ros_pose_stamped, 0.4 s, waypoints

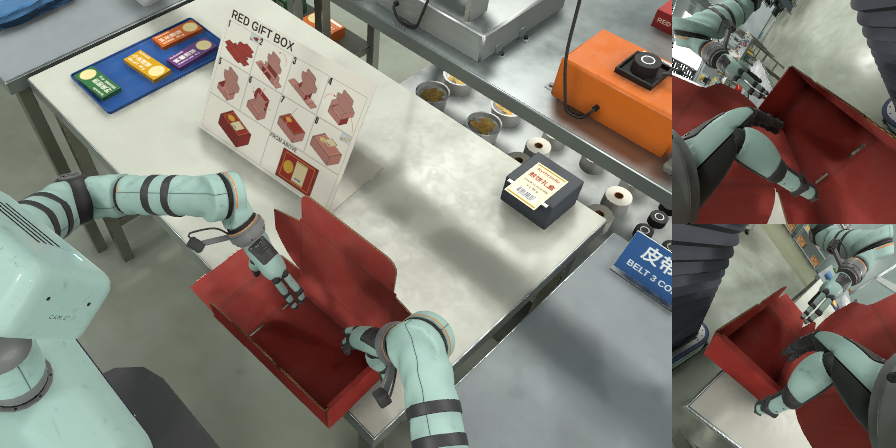R 437 -124 914, 4 -4 -100, -1 100 -4, 70, tips 13 -2 104, 17 81 106, 4 80 106. L 425 93 910, 10 -1 -99, -10 99 -2, 81, tips 13 11 103, 18 -89 104, 3 -89 105. Base. Camera 87 -444 1870, 42 46 -78, 73 -68 -1
right_pose: {position: {x: 0.4370, y: -0.1239, z: 0.9138}, orientation: {x: -0.007, y: 1.000, z: -0.021, w: 0.018}}
right_gripper: {position: 0.0699}
right_thumb: {thumb_x: 0.0128, thumb_y: -0.0022, thumb_z: 0.1042}
right_index: {index_x: 0.0173, index_y: 0.0806, index_z: 0.1055}
right_middle: {middle_x: 0.0038, middle_y: 0.0800, middle_z: 0.1056}
left_pose: {position: {x: 0.4250, y: 0.0930, z: 0.9097}, orientation: {x: -0.050, y: 0.997, z: -0.007, w: 0.051}}
left_gripper: {position: 0.0806}
left_thumb: {thumb_x: 0.0127, thumb_y: 0.0106, thumb_z: 0.1032}
left_index: {index_x: 0.0178, index_y: -0.0893, index_z: 0.1042}
left_middle: {middle_x: 0.0030, middle_y: -0.0893, middle_z: 0.1052}
base: {forward: 0.0000, left: 0.0000, turn_left: 0.000}

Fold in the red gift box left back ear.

right_pose: {position: {x: 0.4196, y: -0.0627, z: 0.9091}, orientation: {x: 0.019, y: 1.000, z: 0.004, w: 0.018}}
right_gripper: {position: 0.0700}
right_thumb: {thumb_x: 0.0130, thumb_y: -0.0015, thumb_z: 0.1043}
right_index: {index_x: 0.0172, index_y: 0.0806, index_z: 0.1055}
right_middle: {middle_x: 0.0038, middle_y: 0.0802, middle_z: 0.1056}
left_pose: {position: {x: 0.4583, y: 0.2543, z: 0.9036}, orientation: {x: -0.084, y: 0.993, z: -0.008, w: 0.085}}
left_thumb: {thumb_x: 0.0128, thumb_y: 0.0103, thumb_z: 0.1030}
left_index: {index_x: 0.0177, index_y: -0.0886, index_z: 0.1041}
left_middle: {middle_x: 0.0031, middle_y: -0.0895, middle_z: 0.1052}
base: {forward: 0.0000, left: -0.0001, turn_left: 0.000}
